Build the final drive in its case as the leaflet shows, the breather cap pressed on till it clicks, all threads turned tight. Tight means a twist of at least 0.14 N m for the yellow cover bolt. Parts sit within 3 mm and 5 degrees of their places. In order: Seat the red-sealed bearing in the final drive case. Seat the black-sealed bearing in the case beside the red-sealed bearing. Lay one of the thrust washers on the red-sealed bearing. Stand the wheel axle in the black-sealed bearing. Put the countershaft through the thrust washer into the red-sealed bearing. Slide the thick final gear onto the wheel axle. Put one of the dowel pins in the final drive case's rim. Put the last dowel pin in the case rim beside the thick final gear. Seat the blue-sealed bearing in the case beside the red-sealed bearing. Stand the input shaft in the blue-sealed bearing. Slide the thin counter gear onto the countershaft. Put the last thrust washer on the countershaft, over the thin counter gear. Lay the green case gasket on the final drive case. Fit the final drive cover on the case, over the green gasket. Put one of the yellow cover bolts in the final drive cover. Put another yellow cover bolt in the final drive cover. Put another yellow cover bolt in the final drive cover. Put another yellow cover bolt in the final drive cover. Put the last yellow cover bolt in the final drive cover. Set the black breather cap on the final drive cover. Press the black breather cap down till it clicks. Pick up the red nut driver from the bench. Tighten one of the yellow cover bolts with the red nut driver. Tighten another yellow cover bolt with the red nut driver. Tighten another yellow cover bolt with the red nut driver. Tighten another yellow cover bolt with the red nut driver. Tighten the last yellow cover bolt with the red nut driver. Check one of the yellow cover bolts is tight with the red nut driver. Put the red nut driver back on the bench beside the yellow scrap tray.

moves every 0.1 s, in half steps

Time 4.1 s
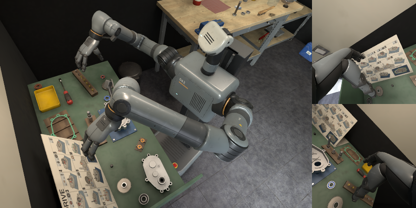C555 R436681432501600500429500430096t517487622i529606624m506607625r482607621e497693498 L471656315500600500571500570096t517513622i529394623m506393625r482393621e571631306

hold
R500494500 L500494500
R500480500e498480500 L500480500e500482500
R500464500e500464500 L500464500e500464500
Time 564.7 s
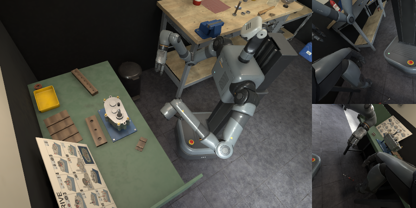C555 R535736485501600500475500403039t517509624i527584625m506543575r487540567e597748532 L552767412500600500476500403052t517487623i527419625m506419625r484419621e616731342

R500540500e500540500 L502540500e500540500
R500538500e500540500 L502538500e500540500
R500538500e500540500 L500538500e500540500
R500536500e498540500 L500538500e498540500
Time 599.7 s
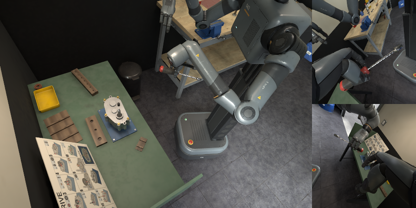C555 R533651485501600500475500403039t517509624i527584625m506543575r487540567e594665532 L548679424500600500478500402015t517472624i525440625m506441624r486439620e606651349

L500496500
hold
hold
hold
B503500500
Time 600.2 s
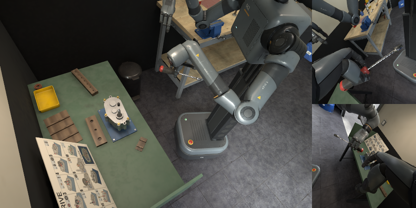C555 R533651485501600500475500403039t517509624i527584625m506543575r487540567e594665532 L547679424500600500478500402015t517472624i525440625m506441625r486439620e606651349

B512500500
B525500500
L492502499 B538500500
B548500500
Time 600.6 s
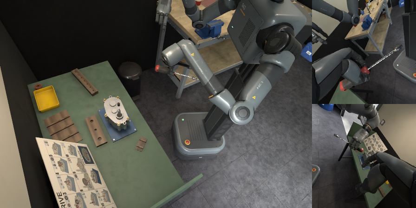C555 R525650484500600500475500403039t517509624i527584625m506543575r487540567e584665531 L539678424499600500478500402015t517472624i525440625m506441625r486439620e596651348

B555500501
B558500501
R502498500 B558500501
B554500500
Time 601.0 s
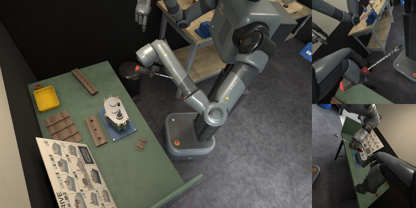C555 R498651481501600500475500403039t517509624i527584625m506543575r487540567e559665528 L513679421500600500479500402015t517472624i525440625m506441625r486439620e572651345

B547500500
B537500500
B525500500
B512500500
